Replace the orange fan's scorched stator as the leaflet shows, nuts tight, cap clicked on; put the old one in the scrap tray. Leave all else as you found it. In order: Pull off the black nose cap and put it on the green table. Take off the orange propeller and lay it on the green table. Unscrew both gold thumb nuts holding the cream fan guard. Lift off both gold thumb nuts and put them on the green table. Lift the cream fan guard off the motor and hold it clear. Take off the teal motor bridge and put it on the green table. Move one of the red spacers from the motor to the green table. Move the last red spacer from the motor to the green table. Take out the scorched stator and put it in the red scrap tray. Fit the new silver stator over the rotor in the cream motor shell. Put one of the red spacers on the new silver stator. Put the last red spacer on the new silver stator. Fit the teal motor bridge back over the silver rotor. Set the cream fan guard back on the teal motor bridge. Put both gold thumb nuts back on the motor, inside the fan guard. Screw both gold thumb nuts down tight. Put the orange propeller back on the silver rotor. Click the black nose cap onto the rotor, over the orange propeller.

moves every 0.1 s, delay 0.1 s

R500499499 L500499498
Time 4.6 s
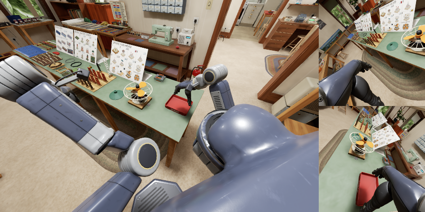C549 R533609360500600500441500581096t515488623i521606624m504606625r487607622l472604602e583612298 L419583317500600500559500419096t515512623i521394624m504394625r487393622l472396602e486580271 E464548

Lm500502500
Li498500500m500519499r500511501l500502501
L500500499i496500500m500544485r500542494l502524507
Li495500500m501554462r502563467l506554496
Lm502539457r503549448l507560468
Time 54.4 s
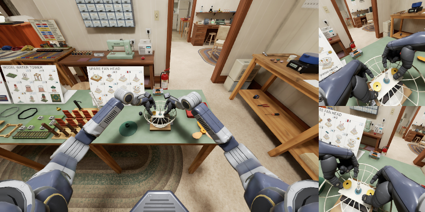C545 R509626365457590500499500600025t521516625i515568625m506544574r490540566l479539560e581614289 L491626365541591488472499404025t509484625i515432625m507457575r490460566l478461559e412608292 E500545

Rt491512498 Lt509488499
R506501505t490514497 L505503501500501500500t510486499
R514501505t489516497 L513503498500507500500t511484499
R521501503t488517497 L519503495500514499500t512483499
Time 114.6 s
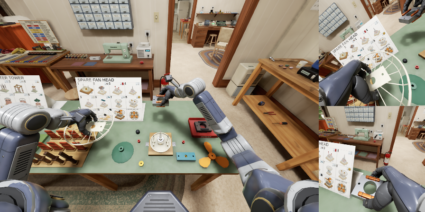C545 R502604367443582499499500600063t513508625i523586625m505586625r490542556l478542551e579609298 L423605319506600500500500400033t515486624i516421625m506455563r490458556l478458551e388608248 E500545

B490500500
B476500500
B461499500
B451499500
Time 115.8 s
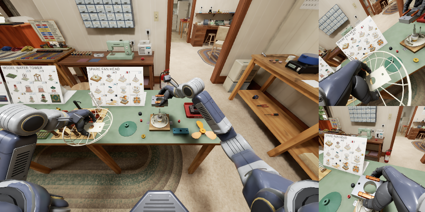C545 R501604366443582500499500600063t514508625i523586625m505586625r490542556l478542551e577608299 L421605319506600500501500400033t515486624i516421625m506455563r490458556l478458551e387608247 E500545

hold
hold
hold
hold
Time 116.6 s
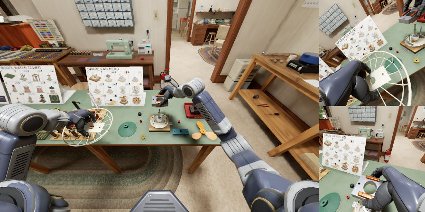C545 R501604365443582499499501600063t513508625i523586625m505586625r490542556l478542551e577608296 L421605318506600500501500400033t515486624i516421625m506455563r490458556l478458551e386608245 E500545

R497505477t507545488r500501499
R497512483
R499517495
R499521501500500500500
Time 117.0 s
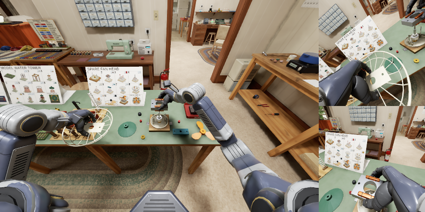C545 R500606359443582500499500600063t514508625i523586625m505586625r490543556l478542551e577613292 L421605318506600500500500400033t515486624i516421625m506455563r490458556l478458551e386608245 E500545

R500521501
R500520501
R499518500e503509487
R499510500e503505491
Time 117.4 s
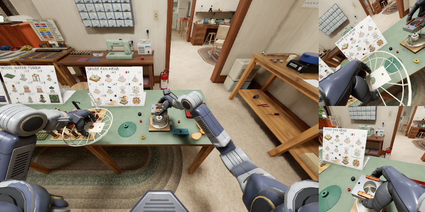C545 R500617358442582500500500600063t515508624i523586625m505586625r490543556l478542551e576618286 L421605318506600500500500400033t515486624i516421625m506455563r490458556l478458551e386608245 E500545

R500502501e503503495
Re503501497
Rt504544489
hold
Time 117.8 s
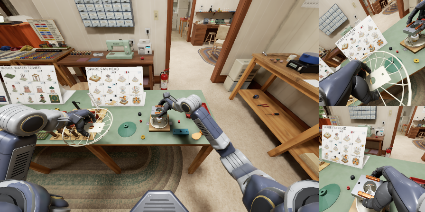C545 R500620358442582500500500600063t515508624i523586625m505586625r490543556l478542551e576619285 L421605318506600500501500400033t515486624i516421625m506455563r490458556l478458551e386608245 E500545

hold
R498499501
R498500501
hold
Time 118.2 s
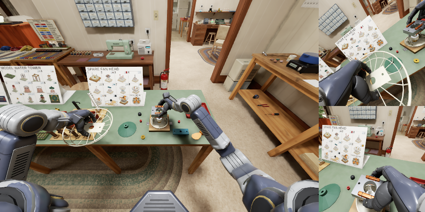C545 R500620358442582500500500600063t514508624i523586625m505586625r490543556l478542551e576619285 L421605318506600500500500400033t515486624i516421625m506455563r490458556l478458551e386608245 E500545

hold
hold
R499502500
R499505501
R499506501
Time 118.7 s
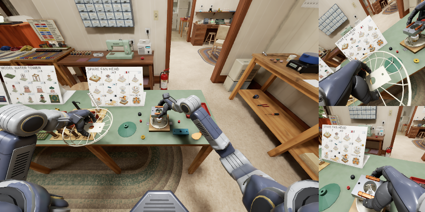C545 R500621358443582499500500600063t514508624i523586625m505586625r490543556l478542551e576620284 L421605318506600500500500400033t515486624i516421625m506455563r490458556l478458551e386608245 E500545

R500505501
R500504501
R500504501
hold
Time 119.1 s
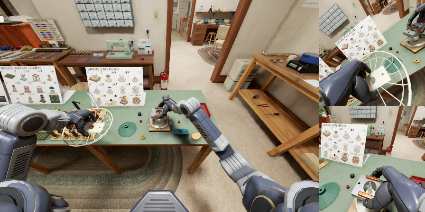C545 R500624359442582500499500600063t514508624i523586625m505586625r490543556l478542551e575621283 L421605318506600500500500400033t515486624i516421625m506455563r490458556l478458551e386608245 E500545

hold
hold
R499507500
R499516501
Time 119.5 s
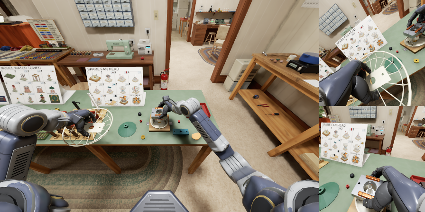C545 R500625359442582500500500600063t514508624i523586625m505586625r490543556l478542551e575621283 L421605318506600500500500400033t515486624i516421625m506455563r490458556l478458551e386608245 E500545

R499519501
R499518501
R499515500e502506489
R499513500e502505491
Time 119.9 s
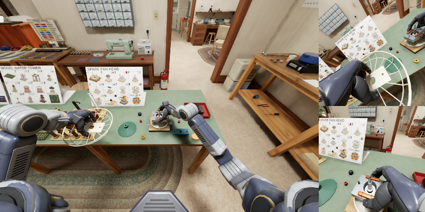C545 R500633359442582500500500600063t514508624i523586625m505586625r490543555l478542551e574624278 L421605318506600500500500400033t515486624i516421625m506455563r490458556l478458551e386608245 E500545

R499510501e501505492
R499507501e501504493
R499503500e501502494
Re501501496
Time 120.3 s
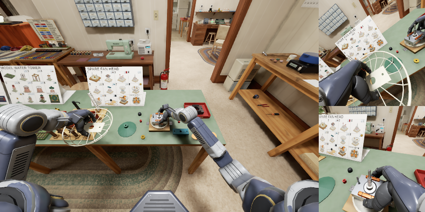C545 R500637359442582500500500600063t514508624i523586625m505586625r490543555l478542551e574626276 L421605318506600500500500400033t515486624i516421625m506455563r490458556l478458551e386608245 E500545

hold
hold
R498502501t502523498i500489500m500488499
R498503501t500499500i500499500m500499500
R498502500t500499500i500502500m500501500
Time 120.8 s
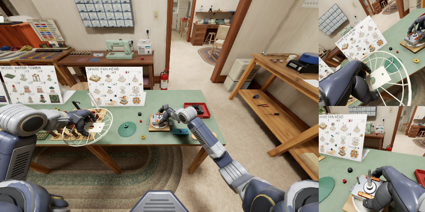C545 R500638359442582500500500600064t514507624i523586625m505586625r490543555l478542551e574626276 L421605318506600500500500400033t515486624i516421625m506455563r490458556l478458551e386608245 E500545

Rt500498500i500503500m500503500
R498501500t500498500i500504500m500503500
Rt501491499i500507500m500508500r500499502l500499501
R498501501i500508500m501508500r500498506l501497503
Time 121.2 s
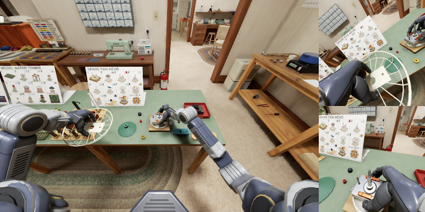C545 R500637359442582500500500600072t514503624i523591625m505590625r490543555l478542551e574626276 L421605318506600500500500400033t515486624i516421625m506455563r490458556l478458551e386608245 E500545

R498499501t501496500i501503500m501504500l500499504
R497489500i501499500m501499500r501497507l501499503
R497479500t500502501r500499508l501499505
R496474500r500500508
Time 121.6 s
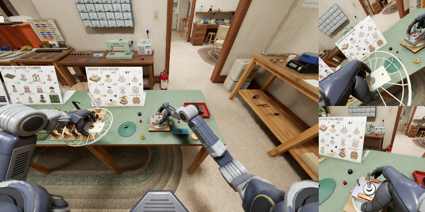C545 R500633359442582500500500600083t515497624i524595626m506595625r490540562l478540555e574625277 L421605318506600500500500400033t515486624i516421625m506455563r490458556l478458551e386608245 E500545

R495474500500499499500l500500504
R498485501t500501500r500501501e506493507
Rr500500498
hold
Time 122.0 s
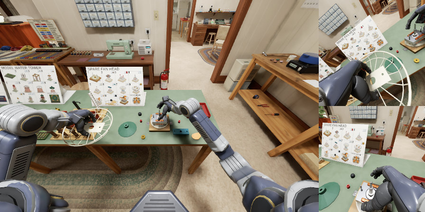C545 R499624359443582500499500600081t515499625i524595626m506595625r490540569l478539559e576621283 L421605318506600500501500400033t515486624i516421625m506455563r490458556l478458551e386608245 E500545

R500502501r500500498
hold
hold
R513495501500500492500t500507500i500492500m500492500
R528489501500501484500t500511500i500489500m500488500
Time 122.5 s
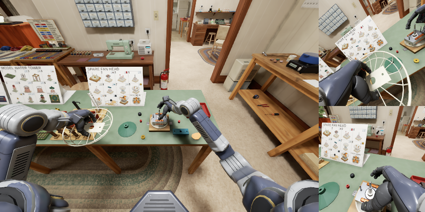C545 R500625359443582500499500600080t515499625i524595626m506595625r490540566l478539560e576621283 L421605318506600500500500400033t515486624i516421625m506455563r490458556l478458551e386608245 E500545

R534488501500501481500t500511500i500489500m500488500
R536491502499500481500t500510500i500489500m500488500e519481510
R540495504499500481500t500510500i500489500m500488500e521482506
R543500506500500482500t500509500i500488500m500487500e520486500
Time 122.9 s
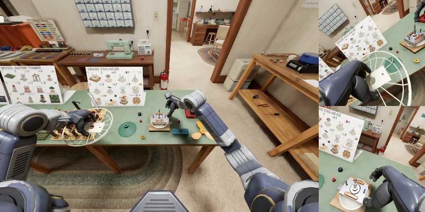C545 R515620359466594500500500600054t515512625i524581626m506580626r490540566l478539560e582614288 L421605318506600500500500400033t515486624i516421625m506455563r490458556l478458551e386608245 E500545

R541506506500500483500t500509500i500494500m500494500e518491496
R535511505499500485500t500508500i500494500m500496500
R521520504499500491500t501508498i499494499m500494498r500500499l501500499
R508527502t500502500i500497500m500498500r500499500l501500500
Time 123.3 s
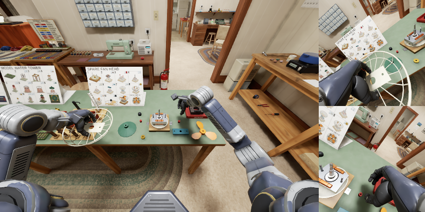C545 R534622361490600500500500600031t515523625i524570626m506569626r490540566l478539560e588609289 L421605318506600500500500400033t515486624i516421625m506455563r490458556l478458551e386608245 E500545

R502529501500500499500t500509498i499495499m500496499r500500499l500500499
R500527501t501520494i499490497m500492497r500500497l500500498
R499524501t500499500i500502500m500502500r500501500l500500501
R498520501r500500501l500500501e502508488
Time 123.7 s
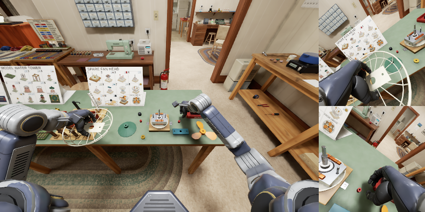C545 R537632361493600500500500600018t515531623i523564625m506564625r490540565l479539559e588614283 L421605318506600500500500400033t515486624i516421625m506455563r490458556l478458551e386608245 E500545

R498512501r500500502
R499505501
hold
hold
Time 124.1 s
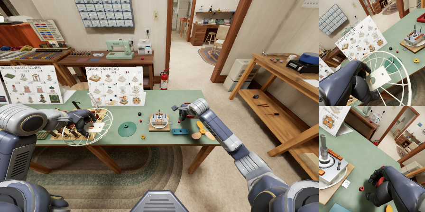C545 R537639361493600500500500600025t515527624i523567625m506567625r490540566l478539559e588616281 L421605318506600500500500400033t515486624i516421625m506455563r490458556l478458551e386608245 E500545

R493510501
R488518502
R490519502
R494516501
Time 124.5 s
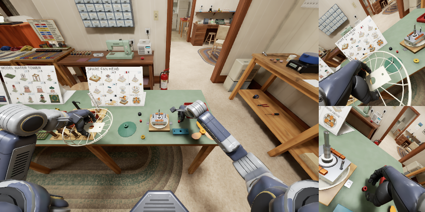C545 R534643361493600500500500600025t515527624i523567625m506567625r490540566l478539559e586617280 L421605318506600500500500400033t515486624i516421625m506455563r490458556l478458551e386608245 E500545

R498514500
R499513501
R499508501
hold
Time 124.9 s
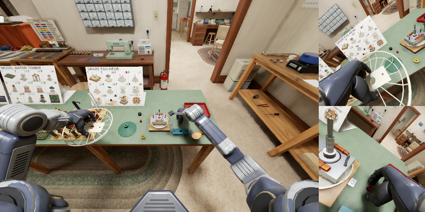C545 R533649361493600500500500600025t515527624i523567625m506567625r490540566l478539559e585620278 L421605318506600500500500400033t515486624i516421625m506455563r490458556l478458551e386608245 E500545

hold
Rt500503500i500497500m500497500
Ri500496500m500496500
Rt500503500i500496500m500496500
Rt500503500i500496500m500496500
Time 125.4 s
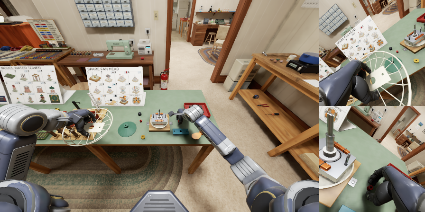C545 R533649361493600500500500600021t515529624i523565625m506565625r490540566l478539559e585620278 L421605318506600500500500400033t515486624i516421625m506455563r490458556l478458551e386608245 E500545

Ri500496500m500496500
Rt500503500i500495500m500496500
Rt500503500i500495500m500496500
Rt500503500i500495500m500496500
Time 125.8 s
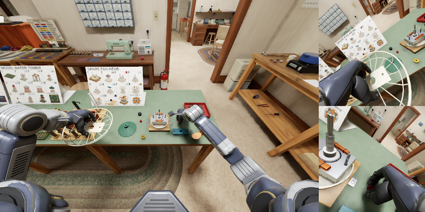C545 R533649361493600500500500600013t515532624i523560625m506560625r490540566l478539559e585620278 L421605318506600500500500400033t515486624i516421625m506455563r490458556l478458551e386608245 E500545

Rt499501500i500495500m500495500
Rt499498500m500501500
Rt500505499i500498499m500498499r500500499
Rt501512496i499497498m500496497r500500497l501500498
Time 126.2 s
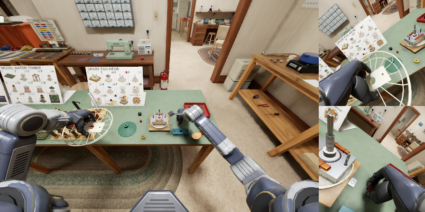C545 R533649361493600500500500600009t515532624i524555626m506557626r490540566l478539559e585620278 L421605318506600500500500400033t515486624i516421625m506455563r490458556l478458551e386608245 E500545

R499499501t502512497i499498499m500496498
R499487501500499500500i499497499m500495498r500500497l501500497
R499474502t500508498m499494498r500500497e508490507
R499466501i499496498r500500497l501500498e509486512
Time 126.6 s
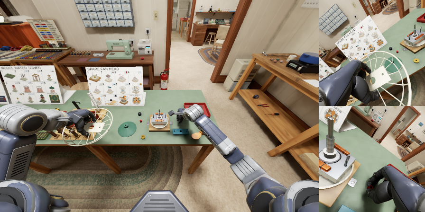C545 R533646361493600500499500600006t516535624i524555625m507558625r490540563l479539557e585619279 L421605318506600500500500400033t515486624i516421625m506455563r490458556l478458551e386608245 E500545

R499462501r500500497l500500498e507485514
R496459501e505483517
R489459500t500509497r500501497l500500498e501481520
R475469498e493484522
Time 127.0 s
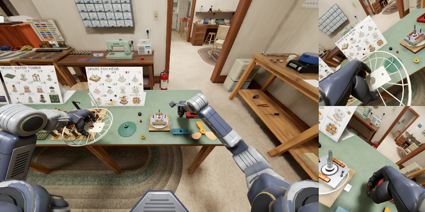C545 R533629361493600500499500600006t516535624i523554625m506557625r490540560l479539554e587612287 L421605318506600500500500400033t515486624i516421625m506455563r490458556l478458551e386608245 E500545

R461481497m500494497r500501498l500501498e484487522
R452490497e477489522
R452495497e475491520
R467504498r499501499l500501499
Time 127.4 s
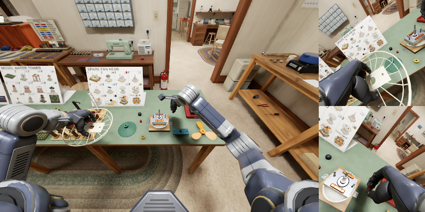C545 R520620360493600500499500600006t516535624i523555625m506557625r490541557l479540552e579605298 L421605318506600500501500400033t515486624i516421625m506455563r490458556l478458551e386608245 E500545

R485510500
R495509500t499510497i499496499r500501499l500501499
Rm500493497r500502499
Rt499511497
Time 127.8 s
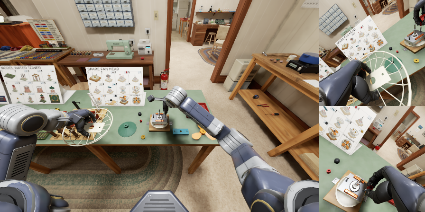C545 R509621358493600500499500600006t516535624i523555625m506557625r490542556l478541551e574605300 L421605318506600500500500400033t515486624i516421625m506455563r490458556l478458551e386608245 E500545

hold
R499502502
R498504502t500512496
R498507501m500492496
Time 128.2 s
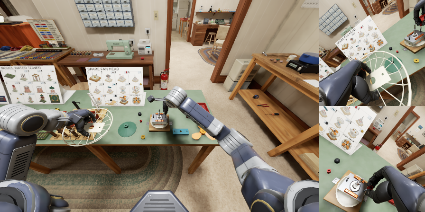C545 R509621358493600500499500600006t515535624i523554625m506557625r490543556l478542551e574605300 L421605318506600500500500400033t515486624i516421625m506455563r490458556l478458551e386608245 E500545

R498508501i499495498
R499507502t500512496
R499506502
R499506501
